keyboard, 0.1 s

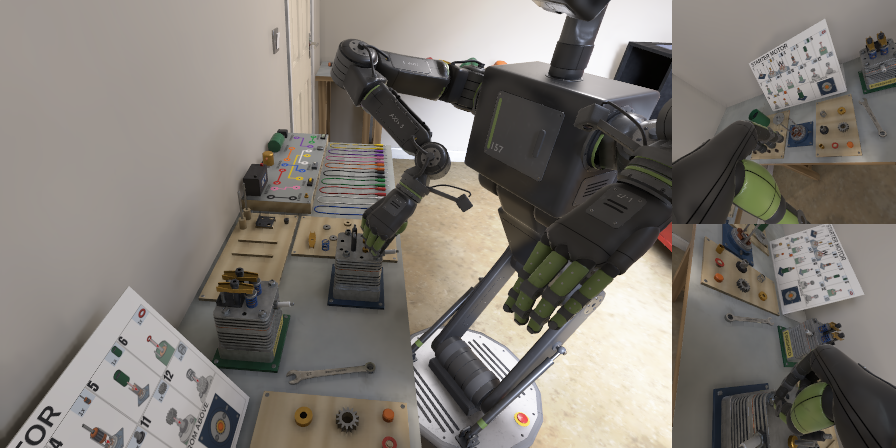R 102 517 656, -20 97 16, -68 -2 -73, 0, tips 14 41 122, 17 54 123, 7 44 67, -10 41 60, -21 41 54. L 260 313 328, 0 100 0, 90 0 43, 96, tips 15 12 123, 21 -106 124, 4 -106 125, -13 -107 122, -28 -104 102. Base. Camera 652, 1 56 83, 100 -2 0

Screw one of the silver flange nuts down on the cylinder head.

R> r1 e10 thumb 0 2 0 index 0 -2 0 middle 0 1 0
